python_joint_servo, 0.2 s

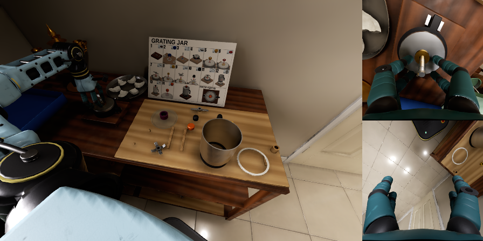R joints 155 60 -116 101 -53 115 161, 365 -298 380, 0 0 -100, 48 88 0, 112, tips 19 -66 131, 19 66 131, -19 66 131, -19 -66 131. L joints 73 100 -78 81 -86 86 -156, 329 639 86, 0 0 -100, -73 -69 0, 35, tips 19 25 131, 19 -26 131, -19 -25 131, -19 25 131. Torso joints 609. Base. Head 33 49. Camera 118 44 526, 55 36 -75, 54 -84 0
right.servo_j([2.706, 1.047, -2.023, 1.760, -0.930, 2.010, 2.803])
right.gripper.move(0.112)
right.move_thumb(0.019, -0.066, 0.131)
right.move_index(0.019, 0.066, 0.131)
right.move_middle(-0.019, 0.066, 0.131)
right.move_ring(-0.019, -0.066, 0.131)
left.servo_j([1.266, 1.751, -1.357, 1.408, -1.504, 1.493, -2.725])
left.gripper.move(0.035)
left.move_thumb(0.019, 0.025, 0.131)
left.move_index(0.019, -0.026, 0.131)
left.move_middle(-0.019, -0.025, 0.131)
left.move_ring(-0.019, 0.025, 0.131)
torso.move(0.609)
base.move(0.000, 0.000, 0.000)
head.move(0.573, 0.851)

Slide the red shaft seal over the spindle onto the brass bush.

left.servo_j([1.288, 1.753, -1.289, 1.405, -1.523, 1.581, -2.725])
left.move_index(0.019, -0.026, 0.132)
